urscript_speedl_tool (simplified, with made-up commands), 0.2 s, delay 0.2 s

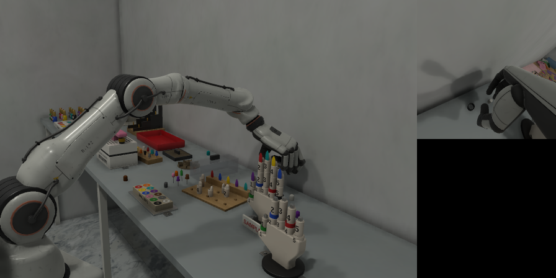R 261 437 1170, 10 99 9, 92 -6 -39, 16, tips 24 40 155, 24 93 156, 9 62 105, -14 57 94, -30 55 85. Base. Camera 508, 0 26 97, 100 -2 0

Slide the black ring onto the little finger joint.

speedl(in_tool([0.000, -0.003, 0.009, 0.00, 0.00, 0.00]), a=5)
rq_move(226)
set_thumb([0.000, 0.000, 0.000])
set_index([0.000, 0.000, 0.000])
set_middle([0.000, 0.000, 0.000])
set_ring([0.000, 0.000, 0.000])
set_little([0.000, 0.000, 0.000])
set_base([0.000, 0.000, 0.00])
